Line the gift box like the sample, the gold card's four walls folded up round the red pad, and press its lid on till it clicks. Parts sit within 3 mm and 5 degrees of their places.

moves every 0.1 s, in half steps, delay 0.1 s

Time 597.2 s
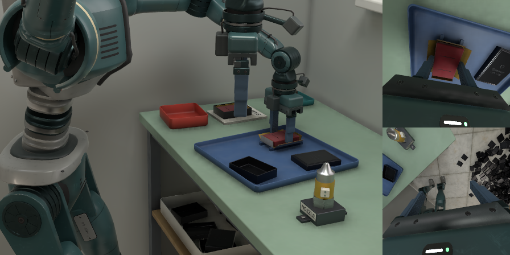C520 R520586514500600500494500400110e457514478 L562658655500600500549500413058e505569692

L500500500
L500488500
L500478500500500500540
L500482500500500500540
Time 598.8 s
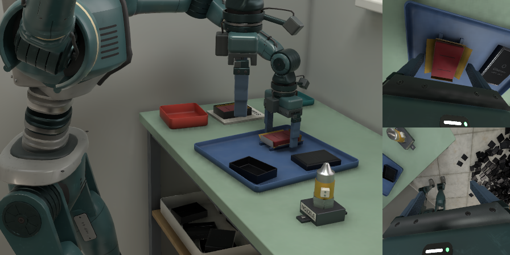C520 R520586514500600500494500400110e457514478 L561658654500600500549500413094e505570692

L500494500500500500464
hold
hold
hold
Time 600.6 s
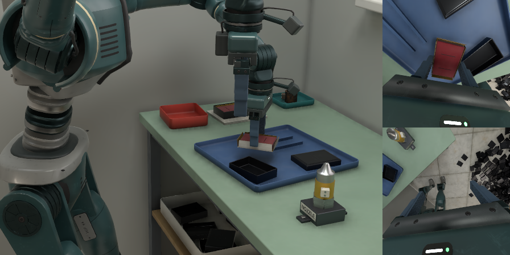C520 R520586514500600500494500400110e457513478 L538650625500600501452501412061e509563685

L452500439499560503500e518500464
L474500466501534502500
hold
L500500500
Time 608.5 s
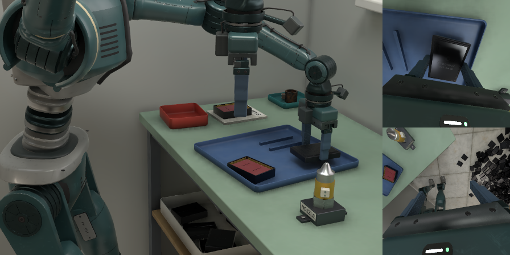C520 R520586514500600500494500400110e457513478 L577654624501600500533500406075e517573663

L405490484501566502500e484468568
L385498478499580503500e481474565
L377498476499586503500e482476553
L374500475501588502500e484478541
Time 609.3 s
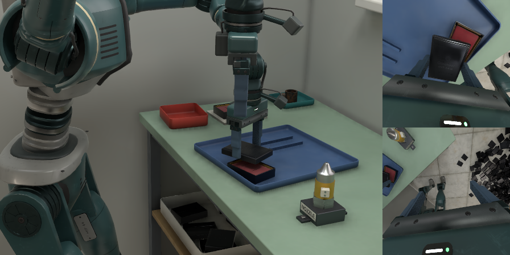C520 R520586514500600500494500400110e457514478 L530652616501600500428501430075e512563681

L480500496
hold
hold
L516500483500500509500
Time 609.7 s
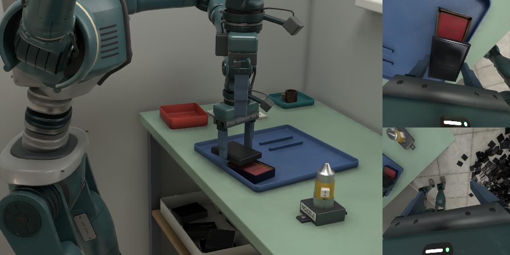C520 R520586514500600500494500400110e457514478 L528652615500600500424500435075e512563681

L535500467499500516500
L548500457497498521500
L548502457497498521500
L530510470498498514500
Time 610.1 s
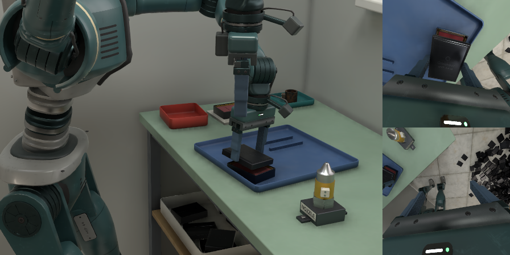C520 R520586514500600500494500400110e457514478 L536652607486599499426489434075e516568671

L511514486
L496510497
L489506501500500496500
L493512504502500481500
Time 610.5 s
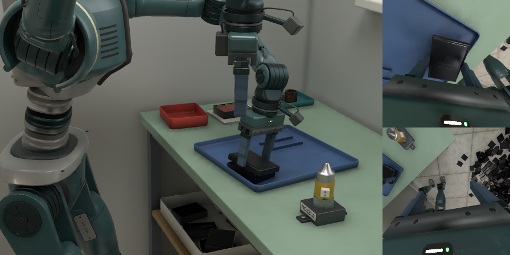C520 R520586514500600500494500400110e457514478 L537655605485599498426487434075e516569669

L503516505503502470500e499480507
L512514510502502477500
L518516514
L517522512
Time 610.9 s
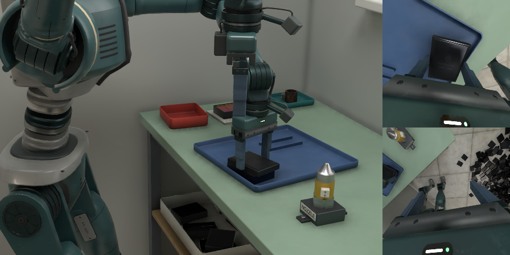C520 R520586513500600500494500400110e457514478 L538655606500600499424500435076e516566670

L511528508
hold
L503520505
hold
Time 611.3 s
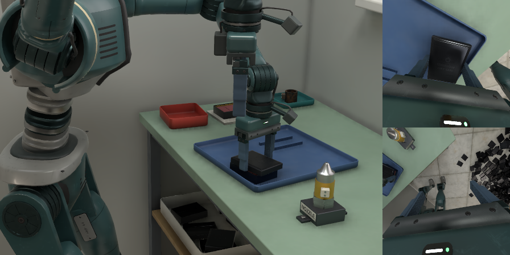C520 R520586514500600500494500400110e457514478 L539657607499600499424498435076e516568670

hold
L502504504
L499490503
L488482512
L476480527
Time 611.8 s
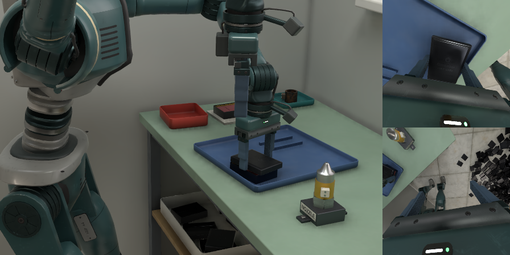C520 R520586513500600500494500400110e457514478 L538655608499600499424499434075e515566672

L467488538
L466494539
L478496524
L493498508
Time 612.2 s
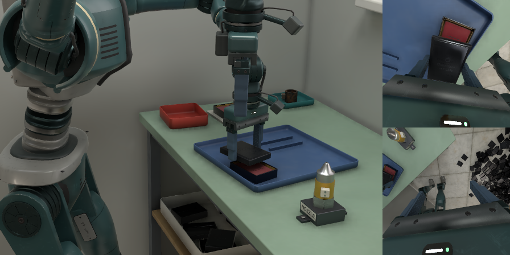C520 R520586514500600500494500400110e457514478 L532653615500600500424500434075e512564680

hold
hold
L511502486500504509500
L524504471499508516500
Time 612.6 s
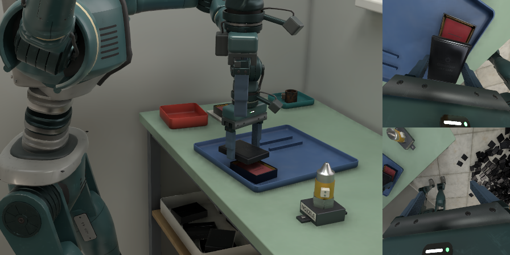C520 R520586514500600500494500400110e457514478 L533653614497600500424498435075e513564678

L530506461501508520500
L530506461501508520500
L517510476499506512500
L505514491
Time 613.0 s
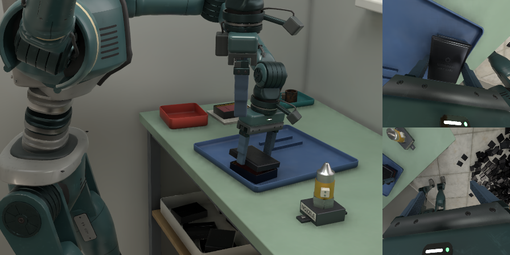C520 R520586513500600500494500400110e457514478 L538655607485599500421488440075e516569668

L494510501e501496497
L488506503501500497500e498492505
L495512503500502482500e499492507
L504520503500502469500
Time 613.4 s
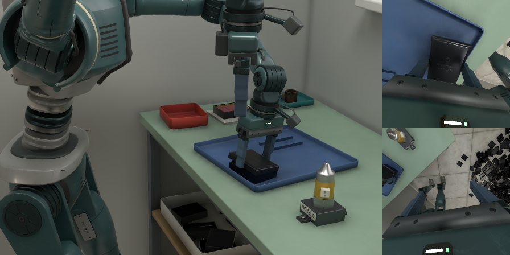C520 R520586513500600500494500400110e457514478 L537657607490599500420492440075e516568669

L512512505500500478500
L514504506
L512508505
L505514502
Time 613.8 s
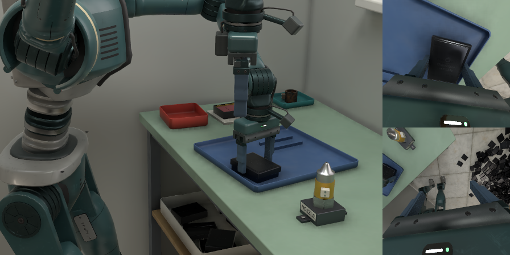C520 R520586514500600500494500400110e456514478 L540659608500600500420500440075e516568670

hold
L498508501
hold
hold
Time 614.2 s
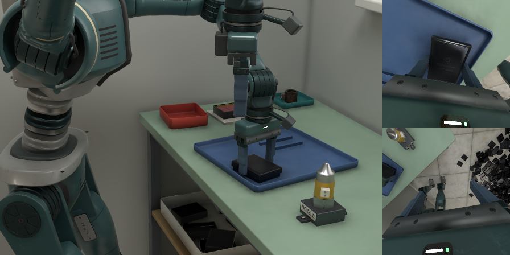C520 R520586514500600500494500400110e456514478 L540660608500600500420500440076e516568670

L498508501500500500511
hold
hold
hold
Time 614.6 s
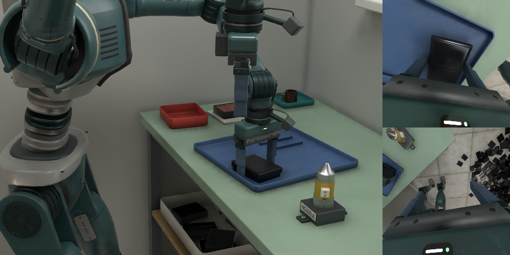C520 R520586514500600500494500400110e456514478 L540661608500600500420500440087e516569670

L500482500
L500454500
L500450500500500500469
L500474500
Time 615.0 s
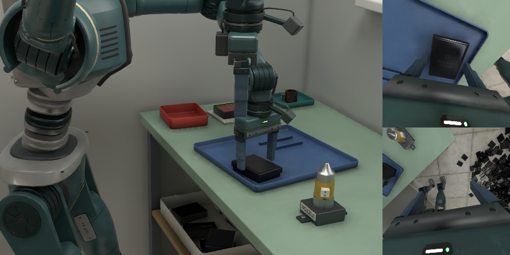C520 R520586514500600500494500400110e456514478 L540653608500600500420500440081e516565671

L500496500501500502500
hold
hold
hold
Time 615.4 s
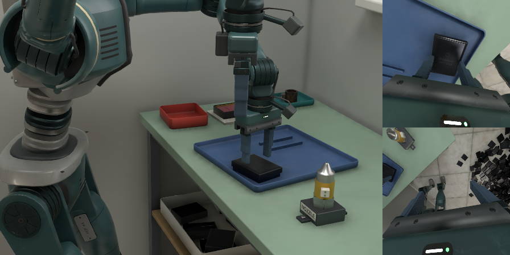C520 R520586514500600500494500400110e456514478 L540653608500600500420500440056e516565671

L500510500
L500528500
L500540500e502520490
L500540500e503518488
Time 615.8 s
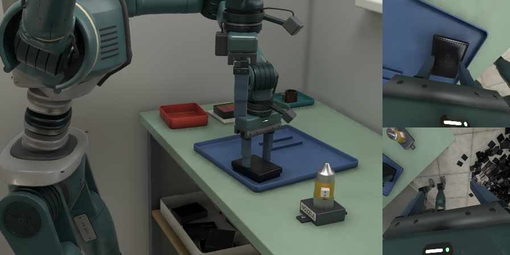C520 R520586514500600500494500400110e457513478 L540656608500600500420500440056e516567670

L498546501e503520488
hold
hold
hold
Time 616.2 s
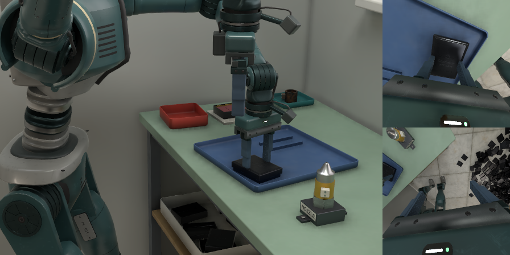C520 R519586514500600500494500400110e457513478 L540656608500600500420500440056e516566670

hold
L498518501
L498492501500498500530
L500488500500498500500
L500490500
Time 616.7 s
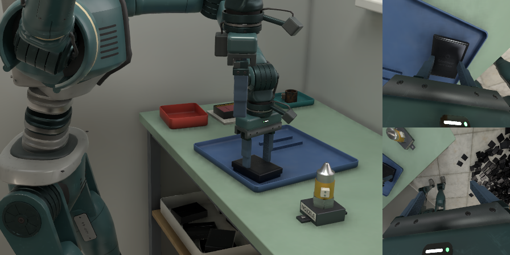C520 R521586513500600500494500400110e457514478 L540655608499600500420500440065e516566671

hold
hold
hold
L500504500
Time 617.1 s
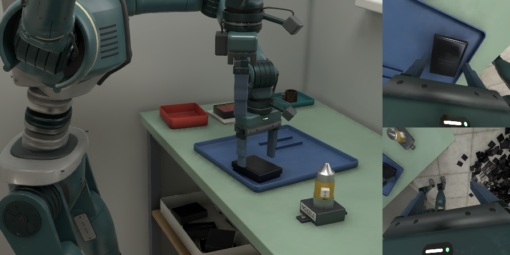C520 R520586514500600500494500400110e457514478 L540654608500600500420500440086e516565671

L500518500
L500530500
L500524500
hold
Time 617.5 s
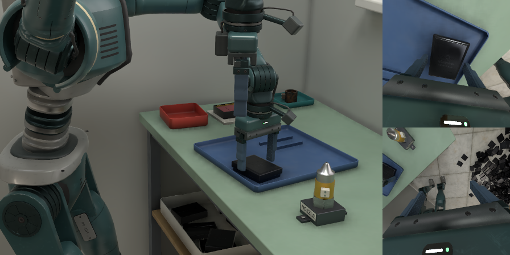C520 R520586514500600500494500400110e457514478 L540658608500600500420500440086e516568670

hold
L500500500500500500488
hold
hold
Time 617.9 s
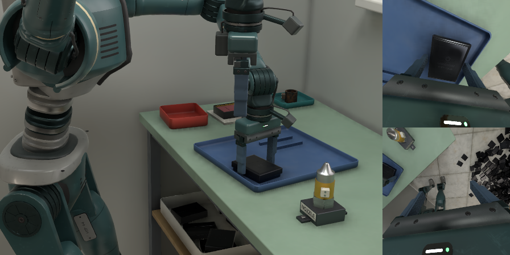C520 R520586514500600500494500400110e457514478 L540659608500600500420500440076e516568670

hold
L500496500
L500482500
L499468503
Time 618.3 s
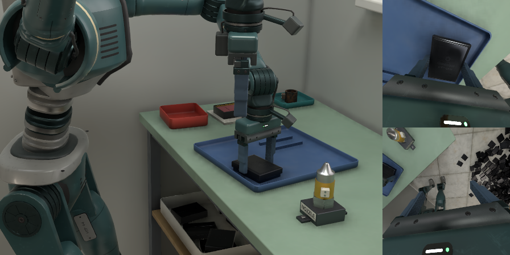C520 R520586514500600500494500400110e457514478 L540658608500600500420500440076e516567670

L491474513
L484486521
L487496515
hold
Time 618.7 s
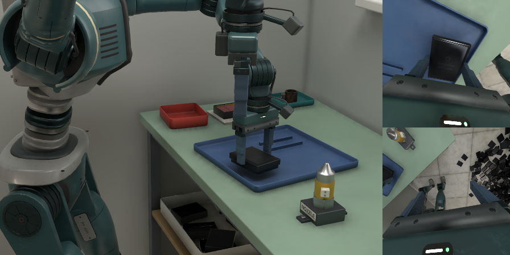C520 R520586514500600500494500400110e457514478 L538653611500600500420500440076e514565674

L500500500
hold
L502502499
L508508489e506502484
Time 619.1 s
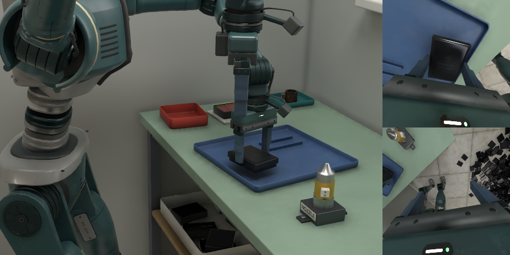C520 R520586514500600500494500400110e457514478 L538654611500600500420500439076e515565674

L515516477e510508471
L512524483e508512476
L504526494
L502514499
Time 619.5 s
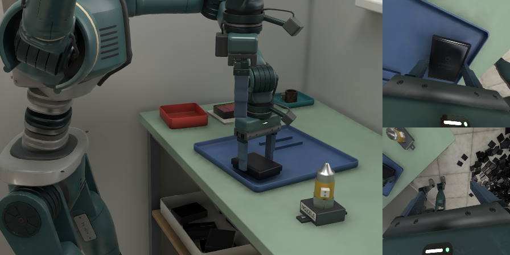C520 R520586513500600500494500400110e456514478 L540658608499600500420500440076e516567670

L500506500500500500512
hold
L500500500
hold
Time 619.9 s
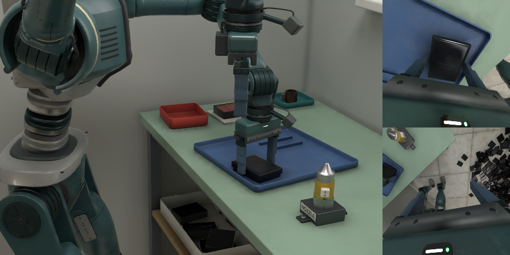C520 R520586514500600500494500400110e456514478 L540659608499600500420500440088e516568669

L500496500
L500482500
L500464500
L493446499
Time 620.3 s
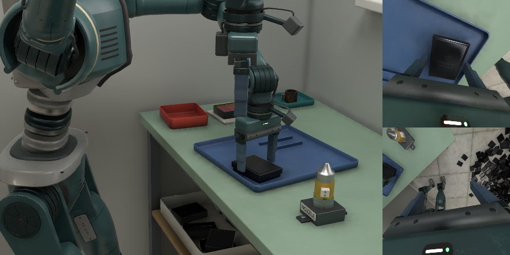C520 R520586514500600500494500400110e456514478 L540653608500600500420500440088e516566670

L481434498
L469426495
L461428492e492452515
L473454495
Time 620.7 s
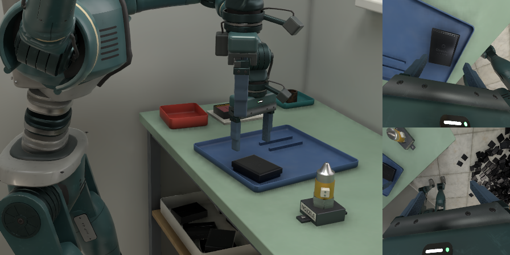C520 R520586514500600500494500400110e456514478 L533638607500600500420500440088e514557674

L490484498
hold
hold
hold
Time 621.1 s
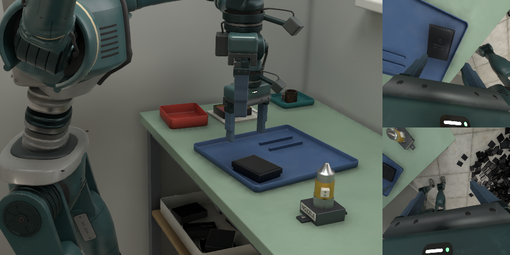C520 R520586514500600500494500400110e457514478 L532638607499600500420500440088e514555674

hold
hold
hold
hold
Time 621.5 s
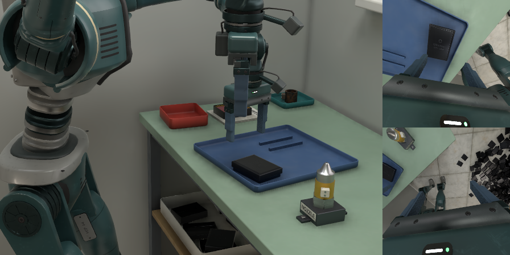C520 R520586514500600500494500400110e457514478 L532638607499600500420500440088e514555674

hold
hold
hold
hold
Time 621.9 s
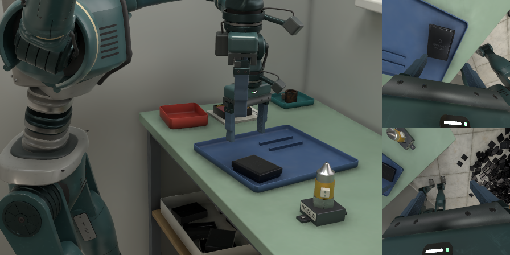C520 R520586514500600500494500400110e457514478 L532638607499600500420500440088e514555674

done
